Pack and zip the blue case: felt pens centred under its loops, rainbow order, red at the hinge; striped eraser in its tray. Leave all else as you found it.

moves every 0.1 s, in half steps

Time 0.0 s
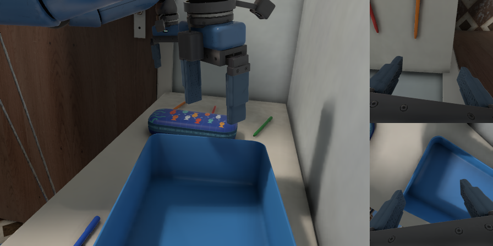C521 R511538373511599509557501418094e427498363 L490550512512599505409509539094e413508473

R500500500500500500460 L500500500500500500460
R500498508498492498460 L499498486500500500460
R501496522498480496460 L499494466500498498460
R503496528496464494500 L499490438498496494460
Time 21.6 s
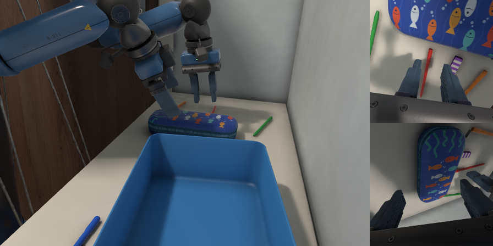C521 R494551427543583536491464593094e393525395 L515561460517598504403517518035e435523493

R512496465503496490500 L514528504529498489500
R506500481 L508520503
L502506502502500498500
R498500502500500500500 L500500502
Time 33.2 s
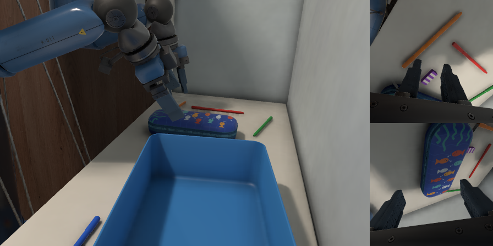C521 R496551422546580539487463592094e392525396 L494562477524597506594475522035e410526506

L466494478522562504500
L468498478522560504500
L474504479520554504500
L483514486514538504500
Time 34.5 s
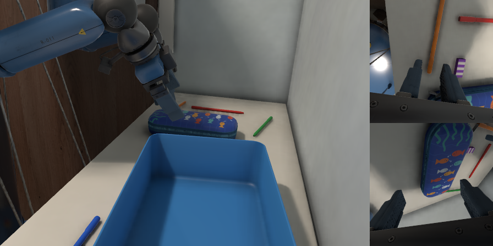C521 R496551422546580539487463592094e392525396 L487569473525596513591481463026e407526509

L509536505500500500494
L508528503
L506520503500500500481
L502510502
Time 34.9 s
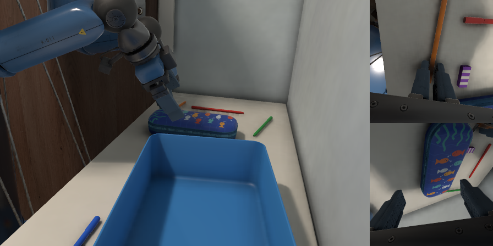C521 R496551422546580539487463592094e392525396 L489575474525596513591481463009e407526509

hold
hold
L500500500
L498482500
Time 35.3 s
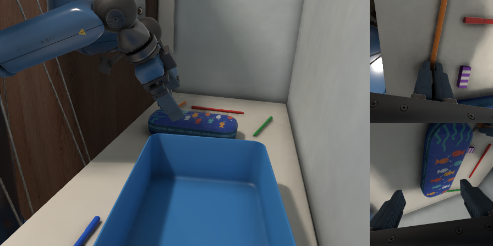C521 R496551422546580539487463592094e392525396 L489575474525596513591481464008e407526509

L496462502500502500500
L498462516504514502500
L500476534507528507500
L503490545509542511500
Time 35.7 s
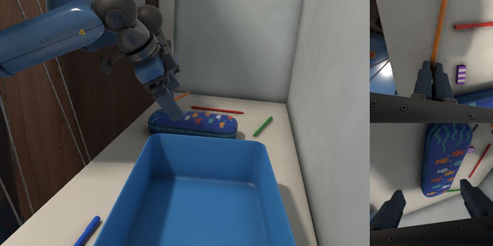C521 R496551422546580539487463592094e392525396 L489568479524596512585486449008e406526509

L506500549511552513500
L506504551511554513500
L506508549511550511500
L503518541509536509500
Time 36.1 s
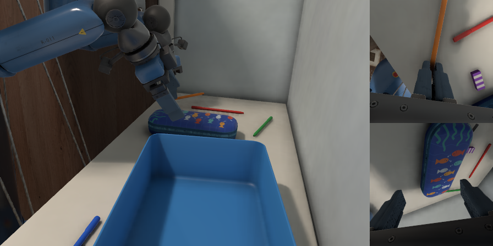C521 R496551422546580539487463592094e392525396 L491570489519598511560498420008e405526507

L503528528505524507500
L500530514502512502500
L500526504
hold
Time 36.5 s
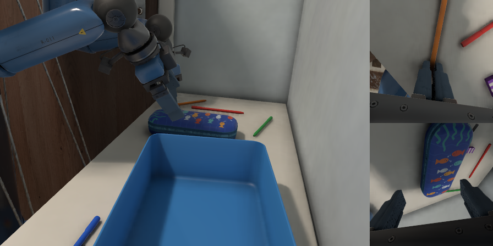C521 R496551422546580539487463592094e392525396 L491575492518598511554500416008e404526507

L500504498
hold
hold
L500504498500500500515
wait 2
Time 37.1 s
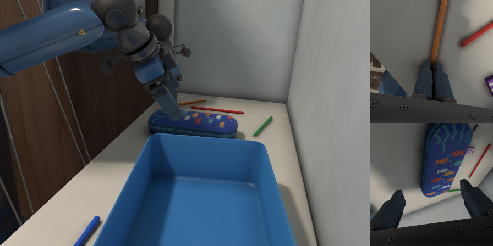C521 R496551422546580539487463592094e392525396 L491575492517598511554500416011e404526507

hold
hold
hold
L498490500
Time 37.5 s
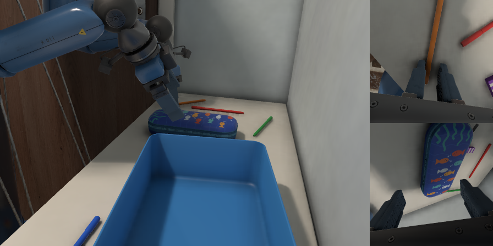C521 R496551422546580539487463592094e392525396 L491576492518598511554500416023e404526507

L494472497
L497460488496496500500
L505454474490486501500
L512460461482476502520
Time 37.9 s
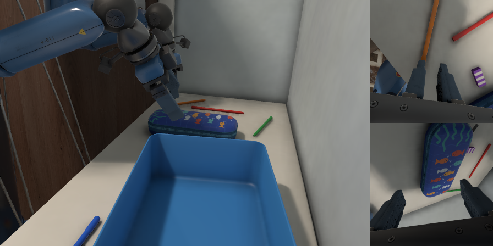C521 R496551422546580539487463592094e392525396 L491567488517598507560495420023e405526507

L522474448473464503500
L529482443467456504500
L529484441463452508500
L529486441465454510500
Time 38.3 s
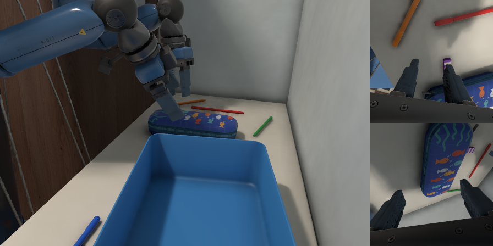C521 R496551422546580539487463592094e392525396 L497563475513598487583482448043e414526504

L529490443469462511500
L524500452477472509500
L516514468487484507500
L508516481494492503500
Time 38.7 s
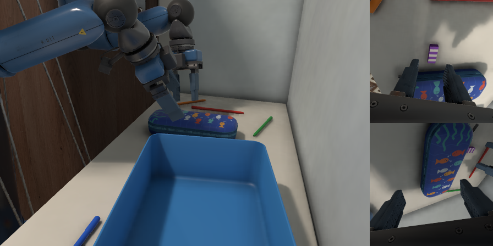C521 R496551422546580539487463592094e392525396 L502564466510596475592481467043e420526502

hold
L498502500
hold
hold
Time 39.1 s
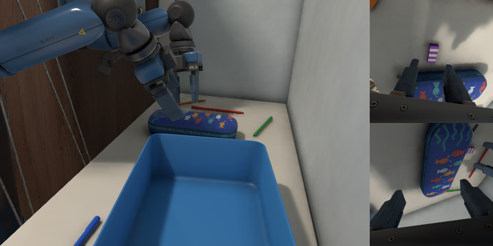C521 R496551422546580539487463592094e392525396 L501565466511596474593481468043e420526502

L502516498500498500488
L504532496
L505538494
L505538491500500498486
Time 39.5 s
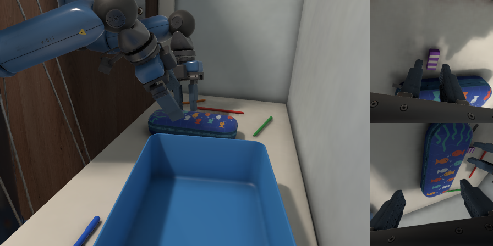C521 R496551422546580539487463592094e392525396 L502572464511596475593481469027e420526502

L503530492
L501520494500500500473
hold
L500504498
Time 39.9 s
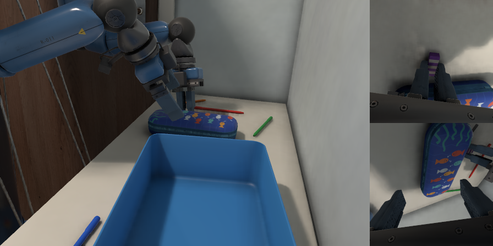C521 R496551422546580539487463592094e392525396 L503575463511596474593481469014e420526502

hold
L500500500
L500480502
L500452502
L505426493500500498500
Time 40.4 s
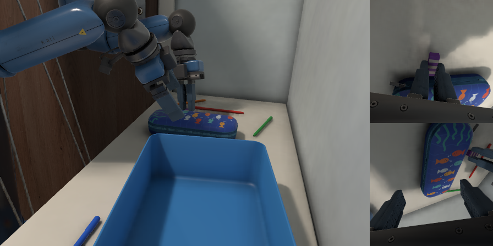C521 R496551422546580539487463592094e392525396 L503568463512596475593481469014e421526502

L513416475500502498500
L529432443
L540456412502502500500
L538474396504500504500
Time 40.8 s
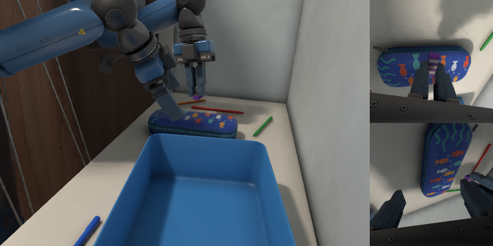C521 R496551422546580539487463592094e392525396 L509555449511596476592481467014e432524496

L533484391501496508500
L525492390501494512500
L519500389500492514500
L516514391500492514500
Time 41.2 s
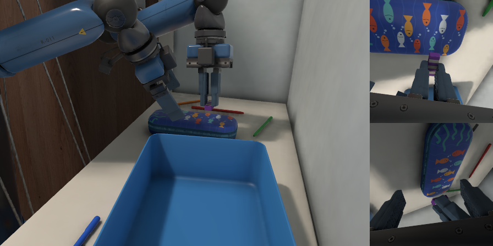C521 R496551422546580539487463592094e392525396 L515554424503597478595490472014e447517483

L516532395502492514500
L514550411503492512500
L510564431501492508500
L507568458500494504500
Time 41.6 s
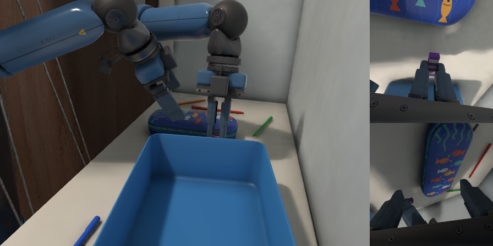C521 R496551422546580539487463592094e392525396 L517566405496598480597500477014e457507469

L502562482500496502500
L500548498
L502534502
L500518502
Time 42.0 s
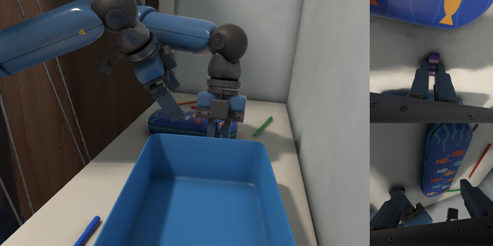C521 R496551422546580539487463592094e392525396 L518575404495598480598500478014e460505466

hold
hold
L500504502500500500517
hold
hold
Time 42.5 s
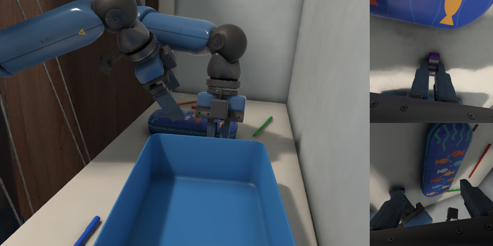C521 R496551422546580539487463592094e392525396 L518575404496598480598500478015e459505467

hold
hold
hold
R501504508 L500488502
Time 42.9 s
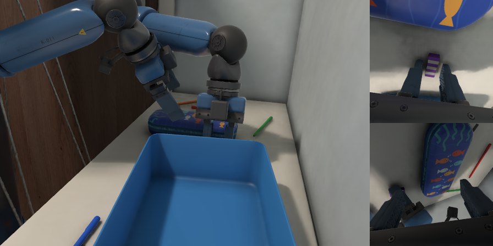C521 R496551422546580539487463592094e392525396 L518576404496598480598500478031e459505467

R504512521 L501470506
R506520535 L500454516500492502500
R508528551 L499444528497480506500
R510534553 L498446538495466509500
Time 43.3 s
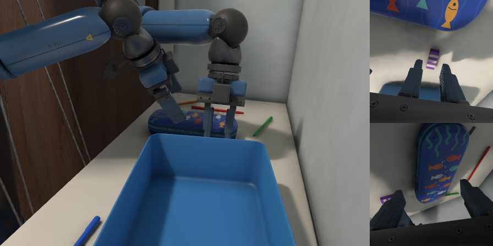C521 R497555430546580539487463592094e393525395 L518566408496598478599501485031e457508470

R507542541 L497458546494450513500
R505542527 L494470550494440519500
R502536514 L492478549494436521500
R499524506 L493482547493434523500
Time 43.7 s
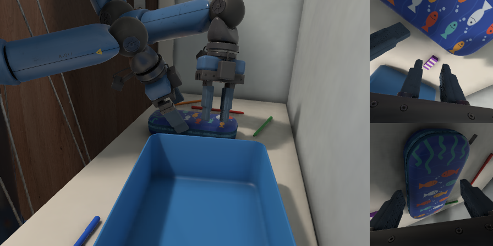C521 R499564437546580539487463592094e395526394 L517559419494596471595514528031e454513479

L493486545493436525500
L495490544493436525500
L495492540495436528500
L494494538495438530500
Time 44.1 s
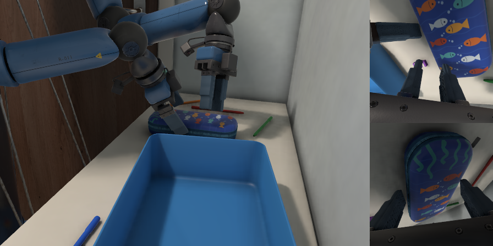C521 R498565437546580539487463592094e394526394 L515556428492592463565533568031e450517486

R500500500 L494496538495438530500
L494498538494438532500
L496498536494440532500
L496502536496440534500
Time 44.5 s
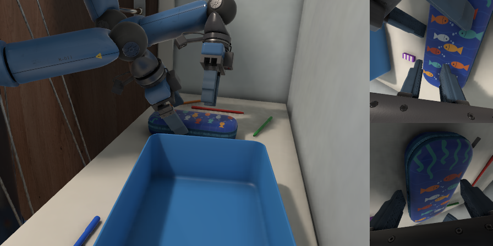C521 R498565437546580539487463592094e394526394 L514555436490589455524546586031e447519492

L494504538498440536500
L494504538498442536500
L496504538496442538500
L494508538497444540500
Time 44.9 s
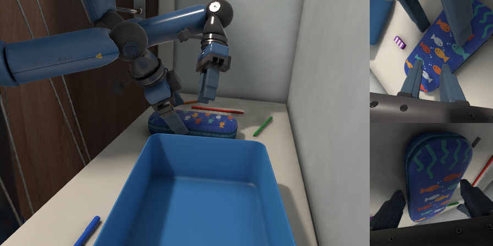C521 R498565437546580539487463592094e394526394 L513556444488585448471547583031e444521496

L493512540497444540500
L493514542499444540500
L493516542499446542500
L494518538499448542500
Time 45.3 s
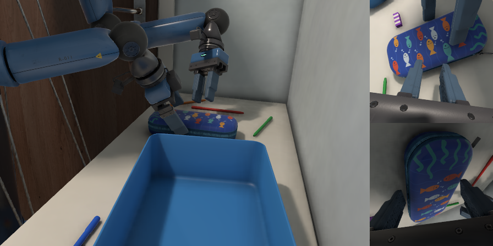C521 R498565437546580539487463592094e394526394 L512559454486579440422529556031e441522500

L492524533501450542500
L491532523500456538500
L491540509501466528500
L493542493502480518500
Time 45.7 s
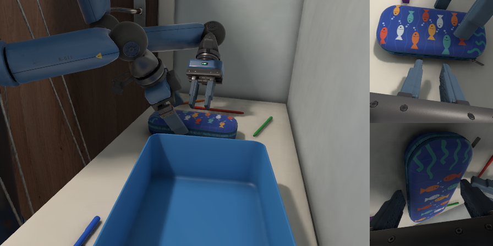C521 R498565437546580539487463592094e394526394 L510567459485575435404504526031e439523502

L494538483501492508500
R502500504 L494526479
R503500512 L494510479
R502498514 L498500486
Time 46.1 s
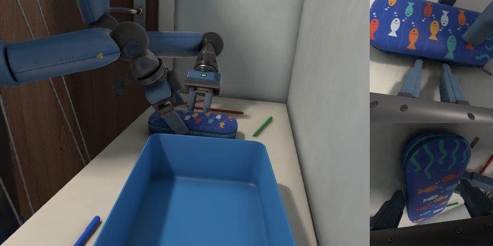C521 R499566438546580539487463592094e395526394 L509572455485575435403500523031e438523502

R503498510 L499498494
R503494506
R503486506502502500500
R505478509502510498500
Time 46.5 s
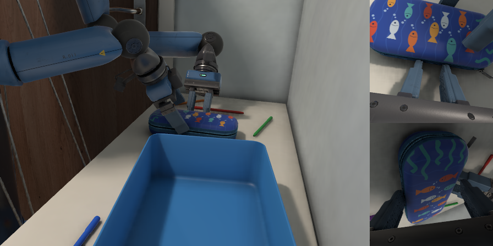C521 R499564439546580538489463592094e396526394 L509572455485575435403500522031e438523501

R509474513502518498500 L498500496498500500500
R512472515502526500500 L498500498
R518470518502530500500 L498498498
R518468522502528498500 L500498500
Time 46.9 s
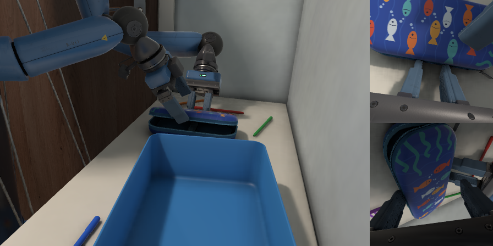C521 R501559441552581529504464593094e399526394 L509572455485575435402500522031e438523502

R515468524504520498500 L500498502
R511470523504512498500 L503498508498500500469
R507468525502504500500 L508496515500500500500
R507468531 L526492519
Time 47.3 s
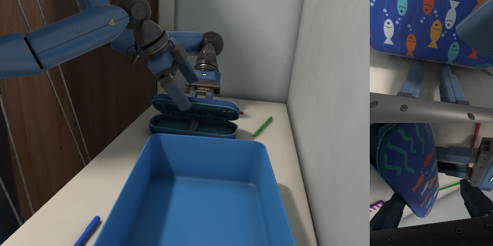C521 R504551446556580522517463591094e404526396 L510572457485575435403500522031e439523502

R506470535500496500500 L552486520
R508474539500494500500 L568474518
R507478541500492500500 L573458514
R505482541500490500500 L559452509
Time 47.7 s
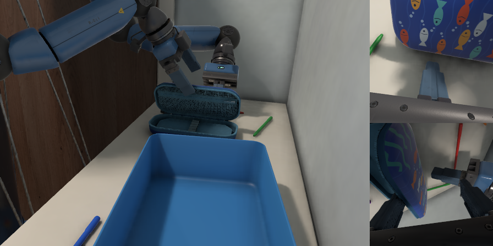C521 R506546455555580524513463592094e410526400 L523566461485574435403500522000e452518502

R503486541500490500500 L532456502
R505490541502492500500 L510468499
R505494541502494500500 L502482498
R503486525500496500500 L499500508504496498500
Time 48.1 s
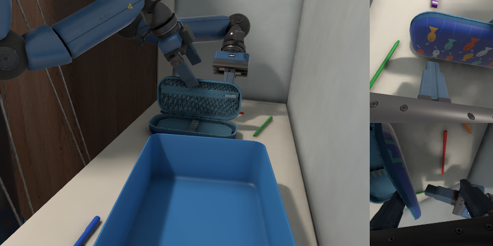C521 R507543464553580528508462592094e415525404 L528559461485575435403500522000e457516502

R498470496 L497516526510488497500
R498454466500500502500 L491526539516480498500
R501446438497502506500 L483530544520470498500
R511454417495506511460 L477534546522466499500
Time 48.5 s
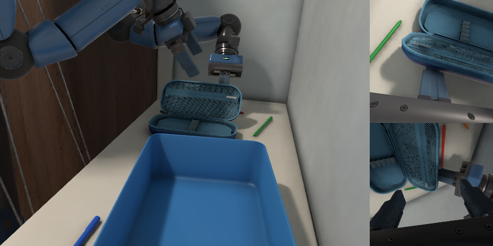C521 R507536460552581528508463593094e417525404 L527563468494581441401500511000e448520504

R523476400490508515460 L475536545520464500500
R535494391488508517460 L477530544516466502500
R541504390488506515500 L479518544512474501500
R542506392492504513500 L486494539508482501500
